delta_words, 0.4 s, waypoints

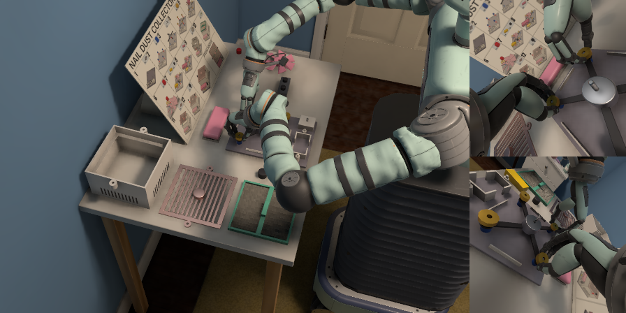R 51 1121 1073, 1 100 1, -40 2 -92, 15, tips 10 25 104, 21 52 105, 5 52 104. L 21 1122 966, 0 100 -1, 85 -1 -52, 15, tips 12 -25 104, 20 -54 105, 5 -52 104. Base. Camera 1166, 1 78 62, 100 -1 0

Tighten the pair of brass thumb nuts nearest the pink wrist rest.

R right 1 near 1 cw 43 close 15t507528488i497486495m500487494 L right 0 cw 46 close 15t504474489i498514495m499512495 B500500500
